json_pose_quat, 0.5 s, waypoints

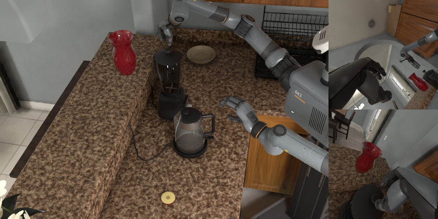R 384 -695 482, 0 -1 -100, 7 -100 1, 39, tips 17 19 124, 26 74 125, 6 75 124, -15 75 121. L 460 -108 520, 27 -86 -43, 0 44 -90, 43, tips 17 -17 124, 26 -77 125, 6 -77 125, -15 -77 121. Camera 1142 713 1540, -33 -65 -69, -86 51 -7
{"right": {"position": [0.384, -0.695, 0.482], "rotation": [0.005, 0.999, 0.035, 0.002], "gripper": 0.039, "thumb": [0.017, 0.019, 0.124], "index": [0.026, 0.074, 0.125], "middle": [0.006, 0.075, 0.124], "ring": [-0.015, 0.075, 0.121]}, "left": {"position": [0.460, -0.108, 0.520], "rotation": [0.115, -0.070, 0.842, -0.522], "gripper": 0.043, "thumb": [0.017, -0.017, 0.124], "index": [0.026, -0.077, 0.125], "middle": [0.006, -0.077, 0.125], "ring": [-0.015, -0.077, 0.121]}}

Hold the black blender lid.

{"right": {"position": [0.383, -0.693, 0.460], "rotation": [0.004, 0.999, 0.035, 0.001], "index": [0.026, 0.075, 0.124]}, "left": {"position": [0.461, -0.108, 0.520], "gripper": 0.044, "thumb": [0.016, -0.017, 0.124], "index": [0.026, -0.076, 0.125], "ring": [-0.016, -0.077, 0.121]}}
